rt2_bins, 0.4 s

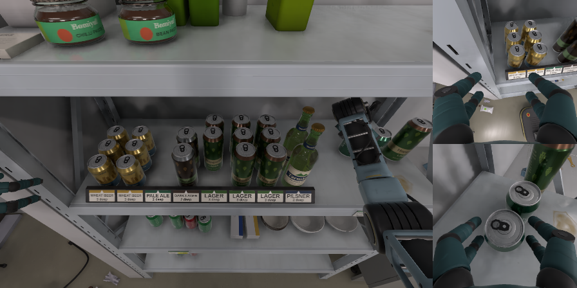R 638 -511 93, 30 -65 -70, -91 -42 0, 75, tips 18 -46 131, 19 46 131, -19 45 131, -19 -46 131. L 351 428 207, 70 -10 -71, -14 -99 0, 76, tips 18 46 131, 19 -46 131, -19 -46 131, -19 46 131. Base. Head 0 45. Camera 135 0 556, 70 0 -71, 0 -100 0

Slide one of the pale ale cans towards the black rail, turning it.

0 128 127 127 128 128 128 137 128 137 128 128 119 128 128 118 128 128 138 128 128 128 128 128 128 128 82 128 128 128 128 128 128 128 128 128 128 128 128 128 128 128 128 128
